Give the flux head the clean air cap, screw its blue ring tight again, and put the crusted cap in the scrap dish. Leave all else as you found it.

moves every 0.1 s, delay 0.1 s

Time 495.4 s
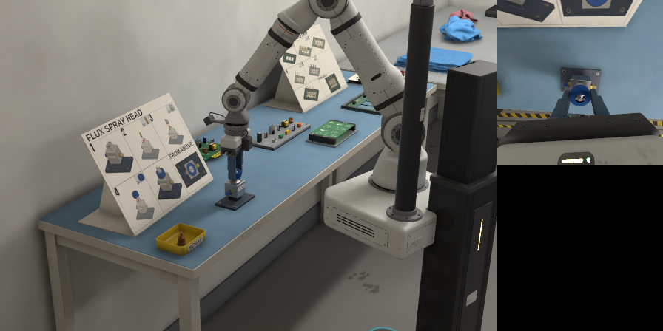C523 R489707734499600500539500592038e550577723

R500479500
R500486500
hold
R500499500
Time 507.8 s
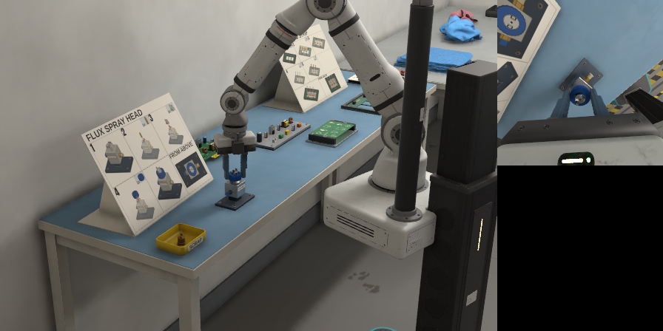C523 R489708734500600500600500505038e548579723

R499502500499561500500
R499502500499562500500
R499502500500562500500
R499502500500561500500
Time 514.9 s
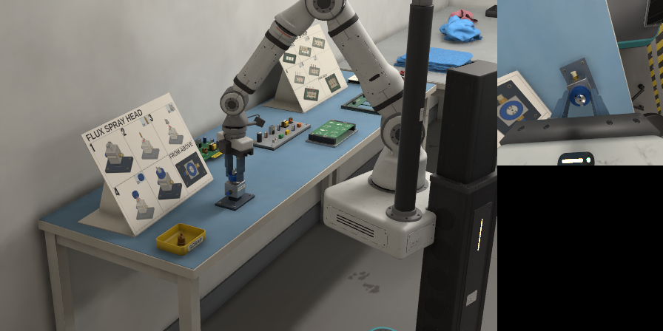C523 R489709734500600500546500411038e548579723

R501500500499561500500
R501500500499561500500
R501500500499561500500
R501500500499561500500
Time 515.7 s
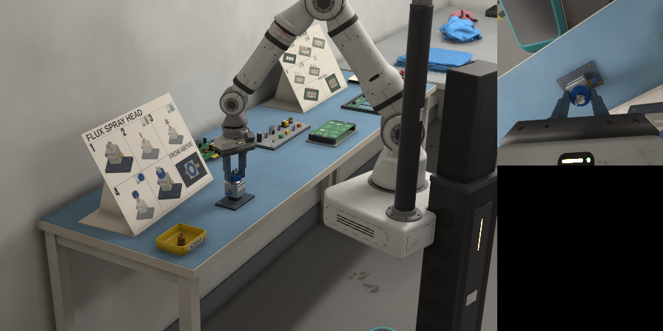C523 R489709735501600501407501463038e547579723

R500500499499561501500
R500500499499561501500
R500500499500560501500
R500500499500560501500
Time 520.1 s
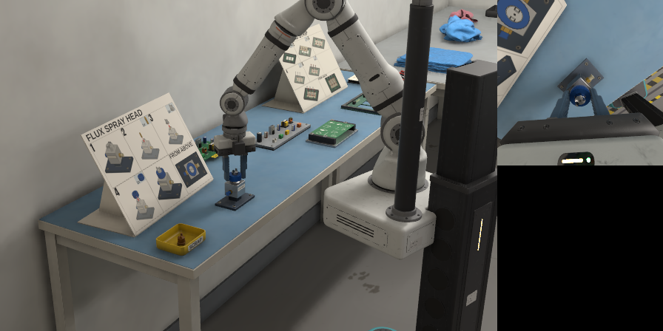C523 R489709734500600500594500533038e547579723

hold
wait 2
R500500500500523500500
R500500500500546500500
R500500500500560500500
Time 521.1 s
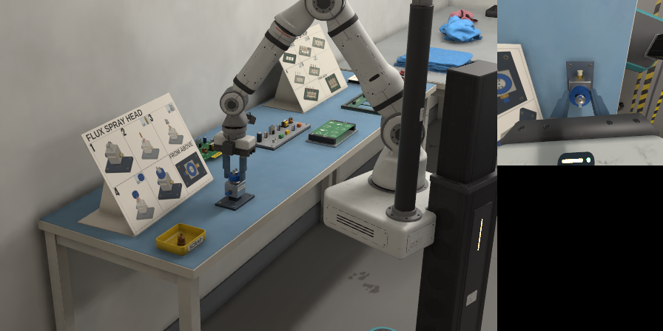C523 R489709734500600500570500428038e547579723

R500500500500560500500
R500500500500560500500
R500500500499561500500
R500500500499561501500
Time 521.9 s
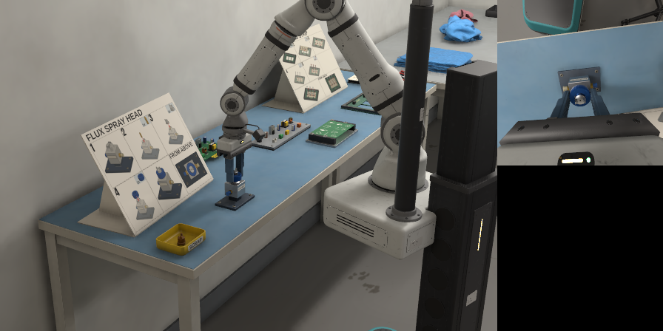C523 R489709735500600500429500430038e547579723

R500500500499561500500
R500500499499561501500
R500500499500561501500
R500500499500561501500
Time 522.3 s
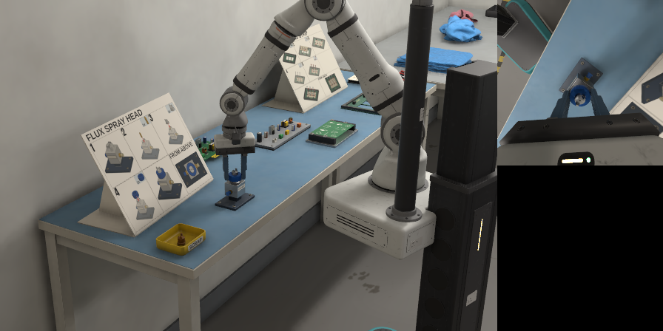C523 R489709735501600500401500517038e547579723

R500500499500560501500
R500500500499560501500
R500500500500560501500
R500500500500561500500
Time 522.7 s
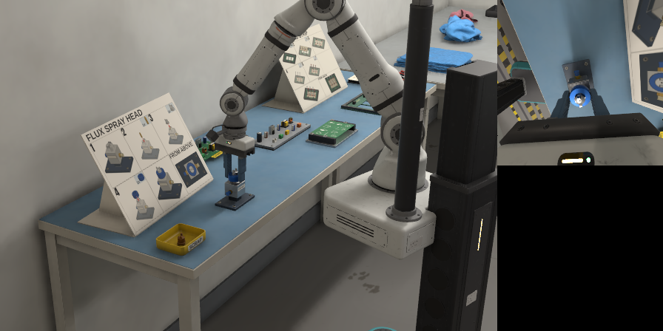C523 R489709734500600500438500578038e547579723

R500500500500557500500
R500500500500538500500
hold
hold
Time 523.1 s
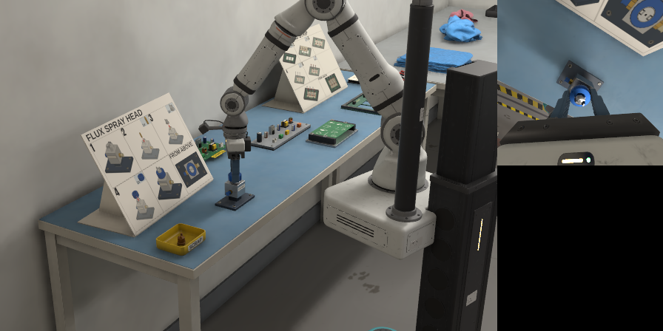C523 R489709734500600500497500600038e547579723

hold
R500500500500500500510
R500500500500500500509
hold
hold
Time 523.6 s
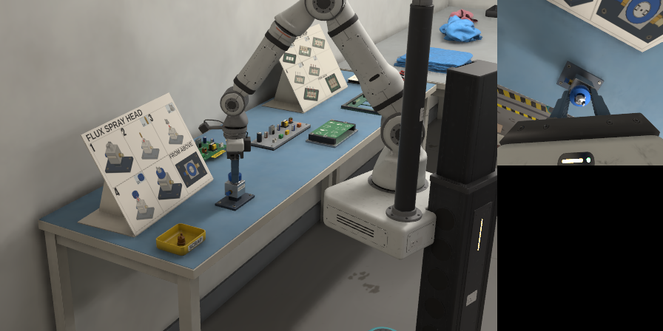C523 R489709734500600500498500600047e547579723

hold
hold
R500499500500488500500
R500499500500465500500
R500500500500447500500
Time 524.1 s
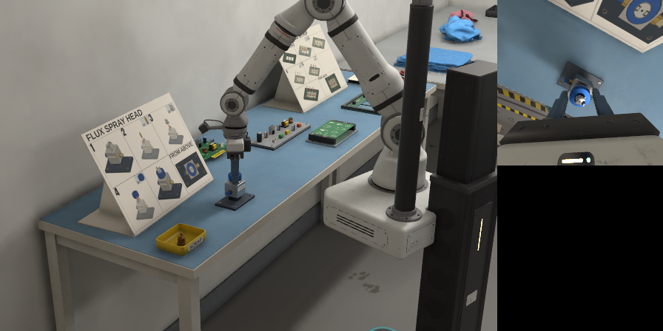C523 R489709734500600500487500599047e548579723

R500500500500440500500
R500500500500440500500
R500500500500440500500
R500500500500440500500
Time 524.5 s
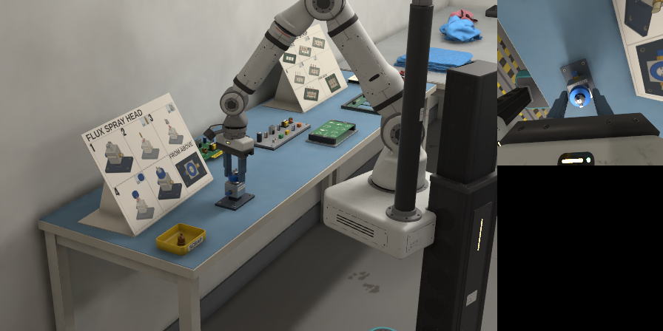C523 R489709734500600500413500550047e547579723

R500500500500439500500
R500499500501439500500
R501500500501439500500
R500500499500440500500
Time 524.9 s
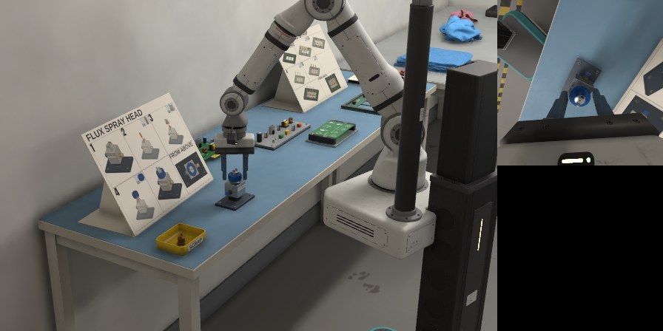C523 R489709734500600500405500469047e547579723

R500500500500440500500
R500500500500440500500
R501500500500439500500
R500500500500439500500
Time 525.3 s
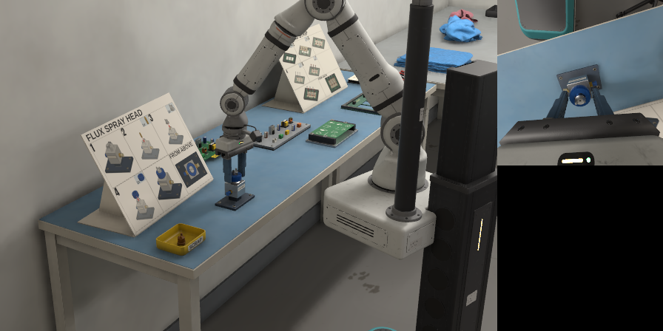C523 R489709734500600500450500413047e547579723

R500499500500439500500
R500499500501440500500
R500500500501440500500
R500500500500439500500
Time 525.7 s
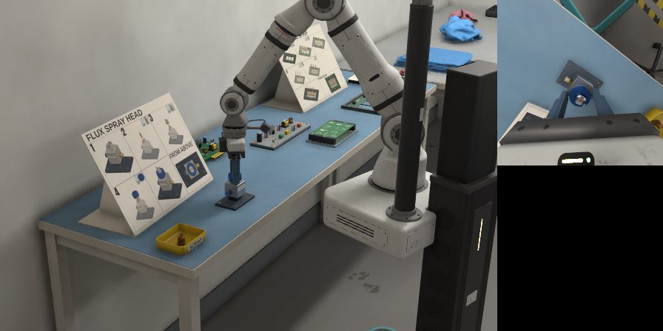C523 R489709734500600500541500409047e547579723

R500500500500439500500
R500500500500440500500
R500500500501440500500
R500500500500439500500
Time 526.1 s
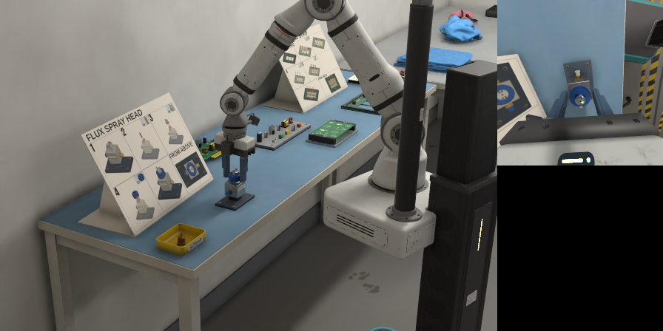C523 R489709734500600500591500459047e547579723

R500500500500439501500
R500500500500451501460
R500499500500473500460
R500499500500490500460
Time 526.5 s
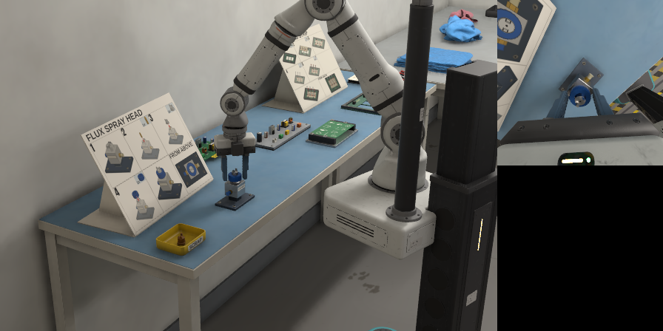C523 R489710734500600500595500531047e547579723

R500500500500498500460
R500500500500500500490
R500500500500501500490
R500500500500500500490
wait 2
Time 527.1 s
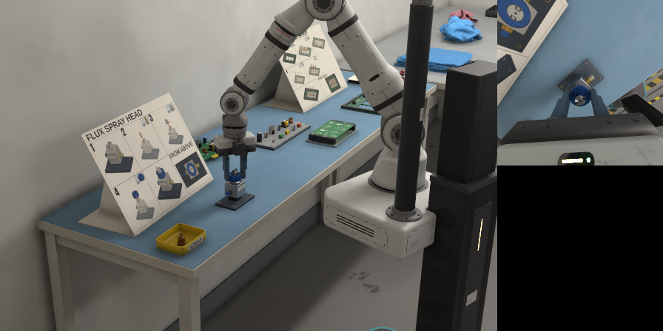C523 R489709734500600500594500535038e547579723

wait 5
R500500500500524500500
R500500500500547500500
R500500500500560500500
R500500500500560500500
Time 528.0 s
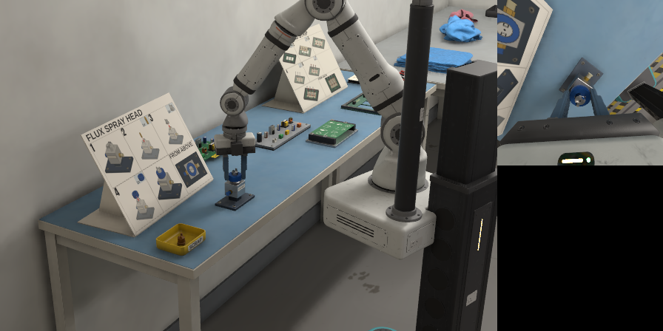C523 R489709734500600500599500485038e547579723

R500500500500560500500
R500500500500561500500
R500500500499561500500
R500500500499561500500
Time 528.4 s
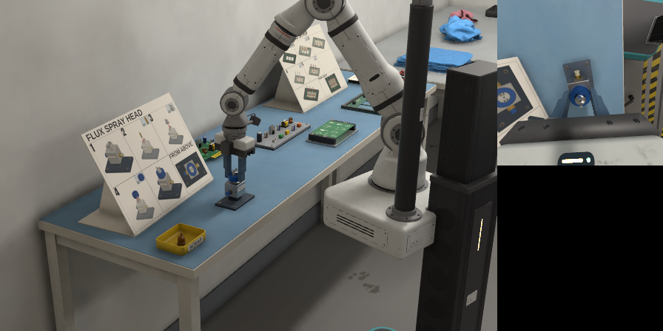C523 R489709734500600500563500423038e547579723

R500500500499560500500
R500500500499560500500
R500500500499561500500
R500500500499561500500
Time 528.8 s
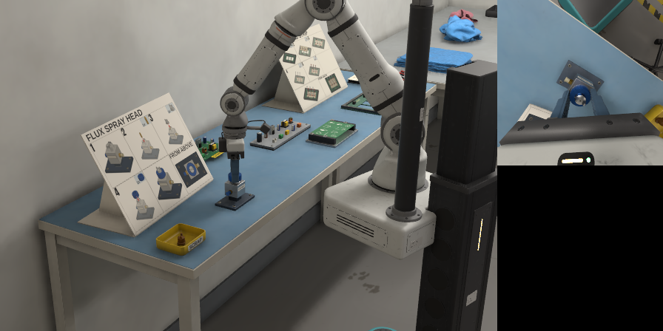C523 R489709734500600500486500401038e547579723

R500500500499561500500
R500500500499561500500
R500500500499561500500
R500500500499560501500
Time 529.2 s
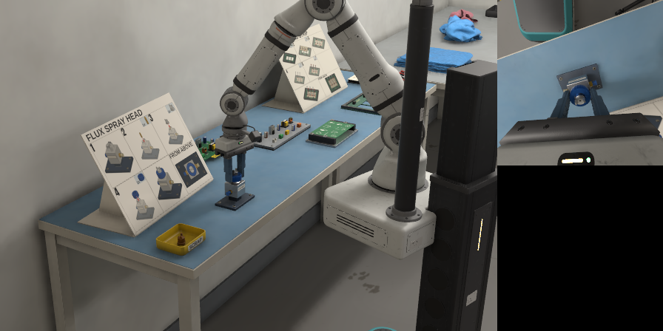C523 R489709735501600500417501445038e547579723

R500500500499560501500
R500500500499561501500
R500500500500561501500
R500500500500561501500
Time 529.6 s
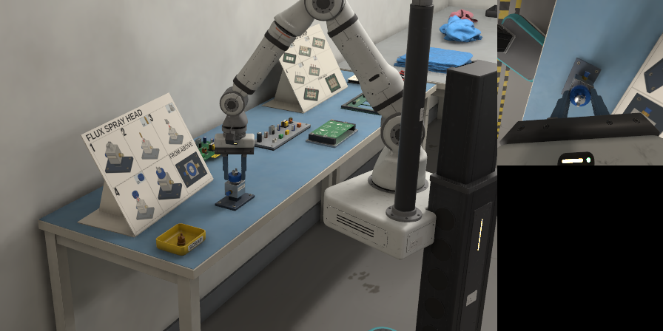C523 R489709735500600500403501525038e547579723

R500500500500560500500
R500500500500560500500
R500500500500561501500
R500500500500557500500
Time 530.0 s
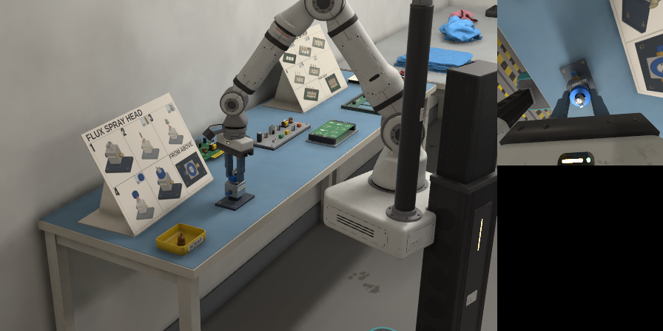C523 R489709734500600500463500593038e547579723

R500500500500537500500
R500500500500516500500
hold
hold
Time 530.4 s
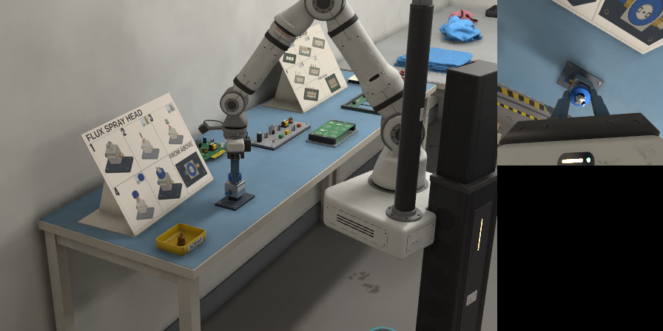C523 R489710734500600500496500600038e547579723

R500500500500500500510
R500500500500500500509
hold
hold
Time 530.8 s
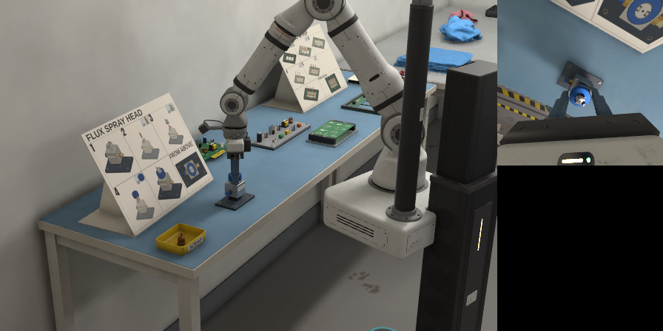C523 R489710734500600500496500600047e547579723

R500500500500496500500
R500500500500476500500
R500500500500455500500
R500500500500442500500
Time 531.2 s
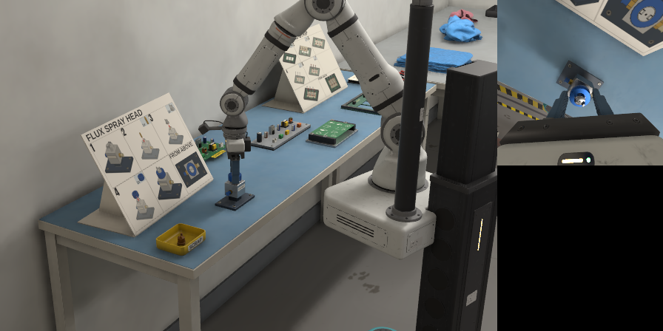C523 R489710734500600500466500594047e547579723

R500500500500440500500
R500500500500440500500
R500499500500440500500
R500499500500439500500
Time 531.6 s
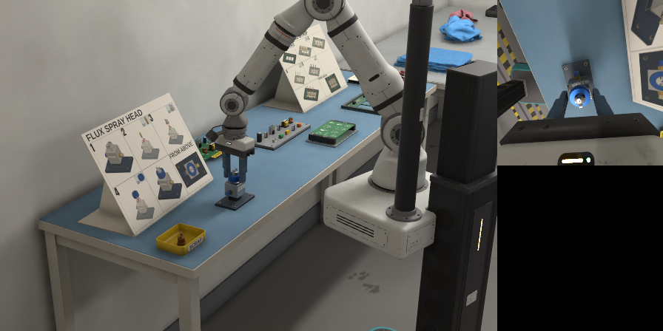C523 R489710734500600500412500548047e547579723

R500500500500439500500
R500500500500439500500
R501500500500440500500
R501500500500440500500
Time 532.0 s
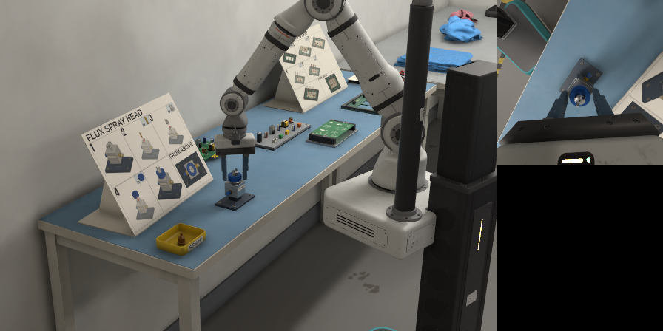C523 R489710734500600500406500467047e547579723

R500500500500439500500
R500500500501439500500
R500500500501439500500
R500499499500440500500
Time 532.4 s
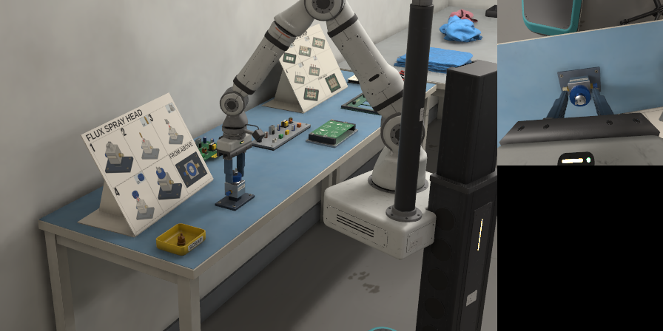C523 R489710734500600500472500404047e547579723

R500499500500440500500
R500500500500440500500
R500500500500439500500
R500500500500439500500
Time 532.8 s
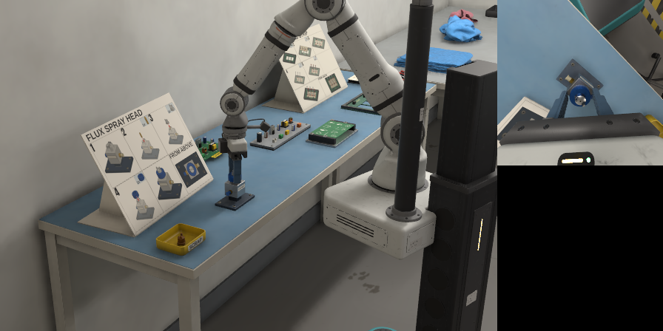C523 R489710734500600500542500409047e547579723

R500500500500439500500
R501500500501440501500
R500500500501440501500
R500500500500440500500
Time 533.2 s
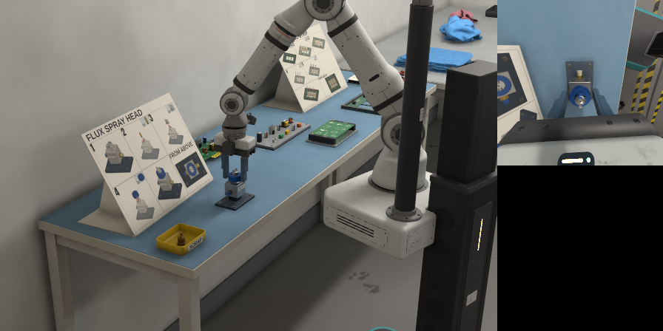C523 R489710734500600500596500471047e547579723

R500500500500443500460
R500500500500463500460
R500499500500486500460
R500499500500499500490
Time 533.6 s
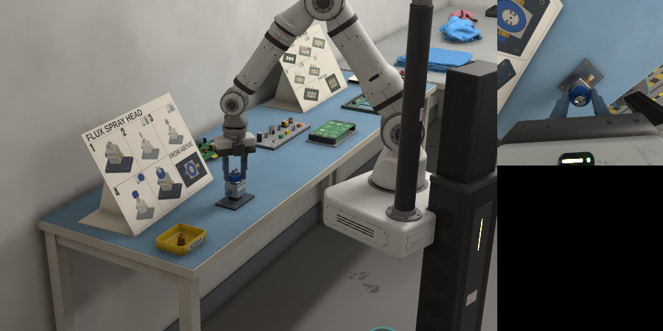C523 R489710734500600500594500534038e547579723

R500499500500501500490
R500499500500501500490
hold
hold
